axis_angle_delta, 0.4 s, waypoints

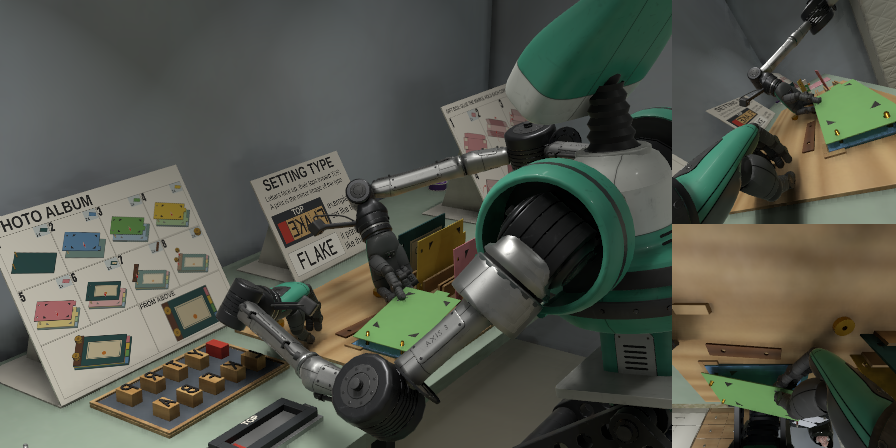R 462 -91 831, -81 55 -20, 3 -30 -95, 0, tips 15 40 124, 23 51 126, 6 53 125, -10 43 56, -22 42 51. L 540 70 805, -4 -51 -86, -25 84 -49, 12, tips 15 -34 124, 21 -61 126, 4 -61 125, -12 -61 122, -28 -64 109. Base. Camera -425 1378 1522, 55 -78 -31, -82 -57 0

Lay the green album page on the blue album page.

right position: 0.1 0.1 -1.0; rotation: -0.73 0.62 -0.28 0.1; thumb: 0.5 2.1 -0.9; index: -0.3 -1.1 -0.4; middle: 0.0 -0.7 -0.3; ring: 0.0 -0.1 0.0; little: 0.1 0.0 0.0
left position: 0.0 0.1 -0.9; rotation: 0.74 0.67 -0.01 0.5; gripper: 3.4; thumb: -0.3 2.1 0.2; index: 0.0 0.0 0.0; middle: 0.0 0.0 0.0; little: 0.0 0.0 0.0
base: 0.0 0.0 0.0
